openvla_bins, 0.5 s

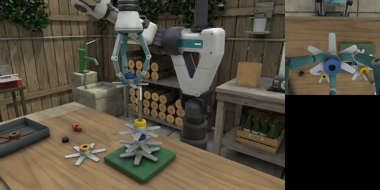R -41 -49 681, 0 96 30, 33 28 -90, 28, tips 0 -21 198, 18 11 198, -18 11 198. Base. Camera 376, -1 -96 -29

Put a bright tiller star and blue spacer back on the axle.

149 139 47 128 128 128 20 128 128 128 128 128 128 128 128 128 128 128 128
